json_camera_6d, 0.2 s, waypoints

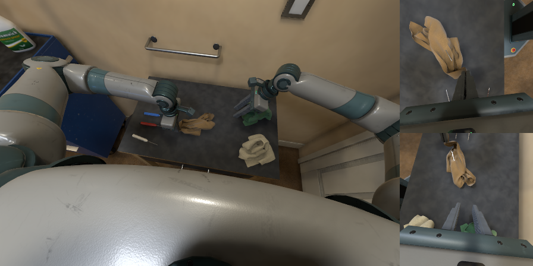R 177 -103 704, -41 30 86, 18 -90 40, 35. L -112 -19 713, 0 41 91, -17 90 -40, 2. Base. Camera 1470, 0 -41 -91
{"right": {"position": [0.177, -0.103, 0.704], "rotation": [-0.896, -0.314, -0.314, 0.176, -0.900, 0.398], "gripper": 0.035}, "left": {"position": [-0.112, -0.019, 0.713], "rotation": [0.985, 0.160, -0.067, -0.174, 0.898, -0.403], "gripper": 0.002}, "base": [0.000, 0.000, 0.000]}

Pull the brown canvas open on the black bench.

{"right": {"position": [0.178, -0.102, 0.704], "rotation": [-0.896, -0.314, -0.315, 0.176, -0.900, 0.398], "gripper": 0.035}, "left": {"position": [-0.072, 0.053, 0.702], "rotation": [0.984, 0.163, -0.074, -0.178, 0.897, -0.405], "gripper": 0.003}, "base": [0.000, 0.000, 0.000]}
